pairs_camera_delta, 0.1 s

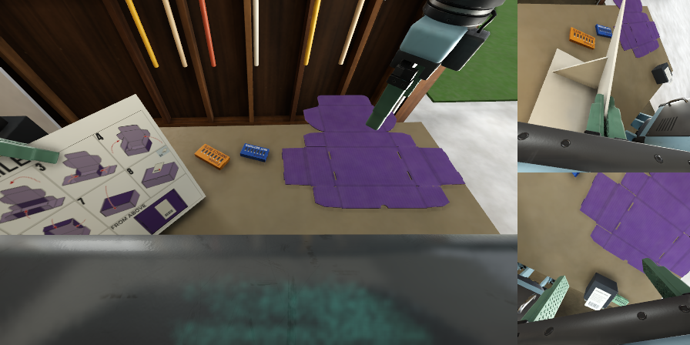R 223 -115 334, -2 56 83, 70 -58 41, 110. L -371 -30 355, 70 21 68, 63 26 -73, 3. Base. Head 0 56. Camera 1401, 0 -56 -83

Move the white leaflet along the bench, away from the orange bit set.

R: position x=+0 y=+0 z=+0 | L: position x=+0 y=+11 z=+16 rotation rx=-0.4 ry=+0.1 rz=+0.2 grip=-3 | base forward=+0 left=+0 turn_left=+0.0 | head pan=+0.1 tilt=+0.0
